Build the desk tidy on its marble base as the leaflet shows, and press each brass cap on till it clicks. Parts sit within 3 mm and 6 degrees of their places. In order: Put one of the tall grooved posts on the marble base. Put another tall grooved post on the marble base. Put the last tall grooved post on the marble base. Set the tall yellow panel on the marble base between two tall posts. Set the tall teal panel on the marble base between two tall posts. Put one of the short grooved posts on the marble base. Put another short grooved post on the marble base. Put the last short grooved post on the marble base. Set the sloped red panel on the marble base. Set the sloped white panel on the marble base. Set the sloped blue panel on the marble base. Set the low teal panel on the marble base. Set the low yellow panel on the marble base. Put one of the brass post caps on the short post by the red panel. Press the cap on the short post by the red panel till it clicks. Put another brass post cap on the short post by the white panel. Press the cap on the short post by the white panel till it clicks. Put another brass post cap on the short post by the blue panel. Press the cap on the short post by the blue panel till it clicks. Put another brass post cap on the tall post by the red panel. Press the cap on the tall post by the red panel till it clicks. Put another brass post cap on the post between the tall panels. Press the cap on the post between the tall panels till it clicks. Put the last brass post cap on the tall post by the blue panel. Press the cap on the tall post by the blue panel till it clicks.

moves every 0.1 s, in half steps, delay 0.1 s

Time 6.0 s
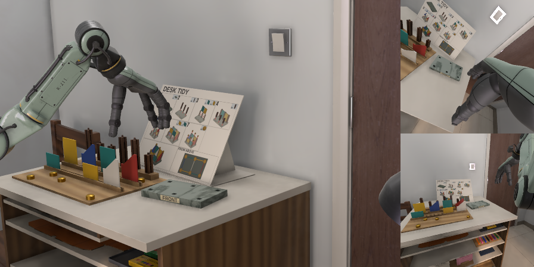C513 R457593651500600500574500567115t519487648i527625649m505626650r484626645e374593625

hold
B500500497
B500500491
B500500481
B500500472
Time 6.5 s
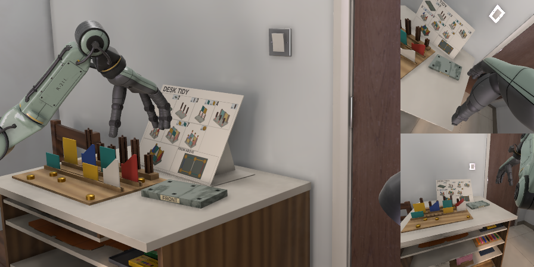C513 R458593648500600500575500566115t519487648i527625649m505626650r484626645e374593625

R501500498 B500500463
B500500456
R499500498 B500500449
B500500445
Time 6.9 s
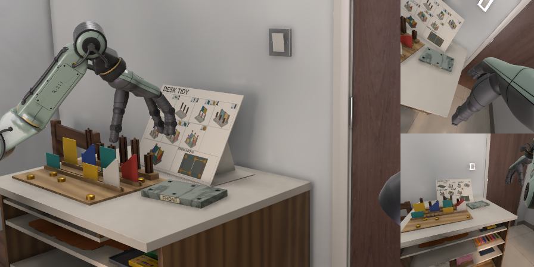C513 R462594631500600500583500556115t519487648i527625649m505626650r484626645e376593618

R499500498 B500500440
B500500438
B500500436
B500500436
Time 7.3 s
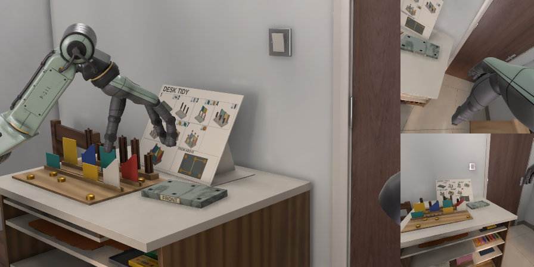C513 R463594603500600500592500540115t519487648i527625649m505626650r484626645e376593607

B500500437
B500500440
B500500444
B500500448
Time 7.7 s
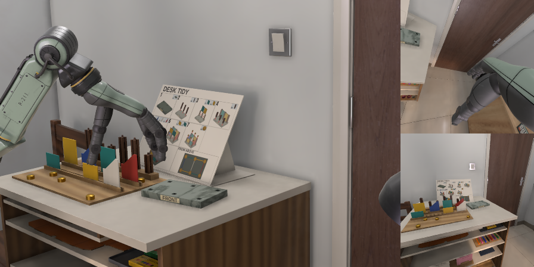C513 R458594575500600500598500522115t519487648i527625649m505626650r484626645e374593595

B500500455
B500500463
B500500471
R501500504 B500500480
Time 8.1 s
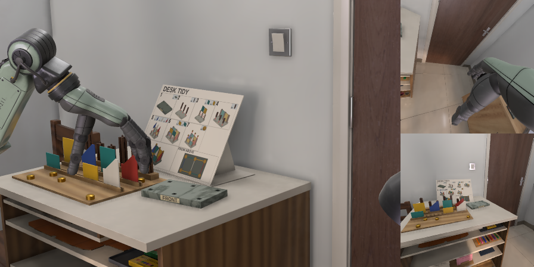C513 R452594556500600500600500509115t519487648i527625649m505626650r484626645e371593587

B500500489
B502500496
R501498502 B510500500
B522500501
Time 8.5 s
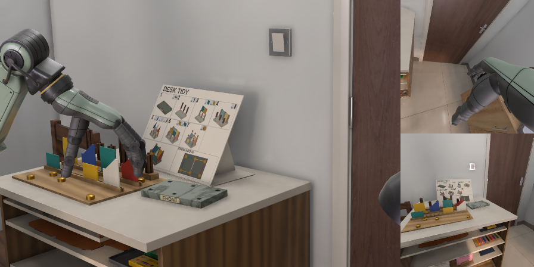C513 R451593552500600500600500506115t519487648i527625649m505626650r484626645e370593584

B534500501
B544500500
B550500500
B554500500
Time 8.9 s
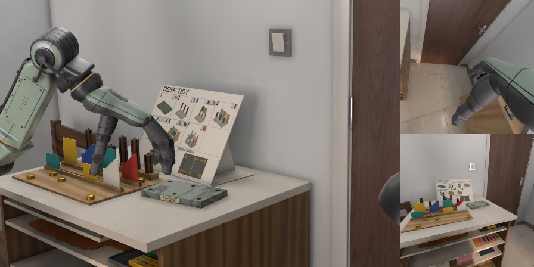C513 R468593554500600500600500506115t519487648i527625649m505626650r484626645e384593585

B554500500
B552500500
B546500500
B538500500
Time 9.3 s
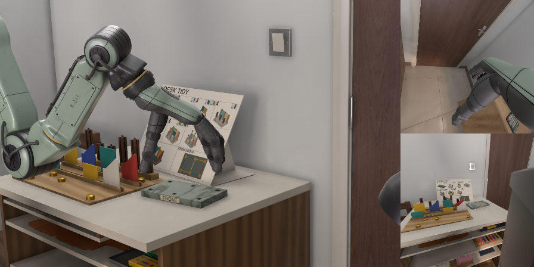C513 R491593555500600500600500506115t519487648i527625649m505626650r484626645e407593587

B529500500
B517500500
hold
hold
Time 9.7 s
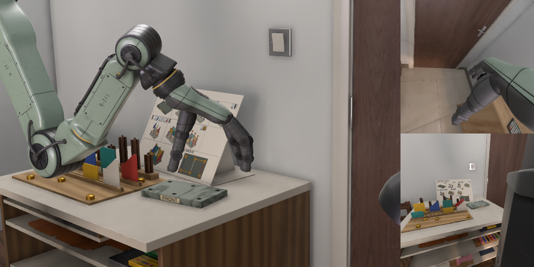C513 R502594556500600500600500506115t519487648i527625649m505626650r484626645e421593588

B500500500
hold
Ri501500500m501500500r500482501
Ri503500500m502500500r500449490
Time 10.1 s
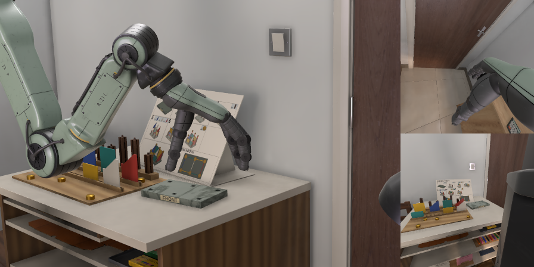C513 R502593556500600500600500506115t519487648i527625649m505626650r484626646e421593588

Rm503500500r502426457
Rr503443438
Rr503475447
Rr501497474
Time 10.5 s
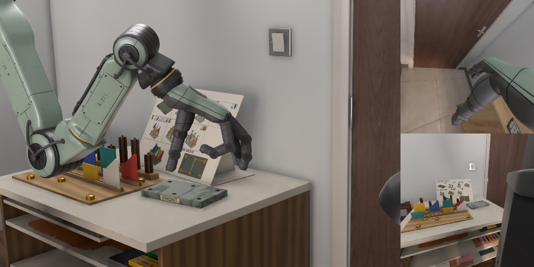C513 R501593556500600500600500506115t519487647i530625649m508626650r486548595e421593588

Rr500501492
Rt500501500i500496501m500499500
R498500507t500504501i500493501m500496500
R495500518500498500500t500507501i500490501m500492500
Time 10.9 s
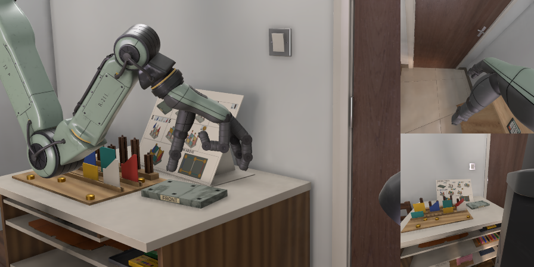C513 R502593556500600500600500506115t520488648i530623650m508625650r486549580e421593588

R490502536500496500500t500510501i501490500m500490500
R485506556500494500500t500511500i501490499m500489500
R479508579500492500500t500511500i500490500m500489500
R475508594500490500500t500510500i500490500m500489500
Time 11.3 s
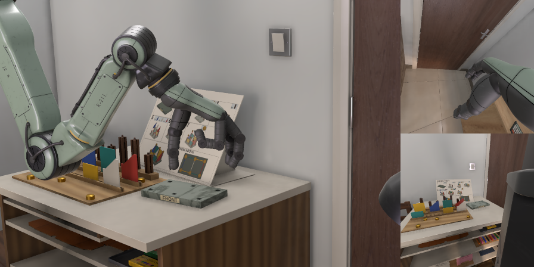C513 R499594566500600500600500510092t520500649i531609650m508613650r486549580e418595592

R474508599500490500500t500511500i500489500m500489500
R474508599501490502500t500511500i500489500m500489500
R474508599502490501500t500511500i500489500m500489500
R473508601502490499500t500510500i500489500m500489500
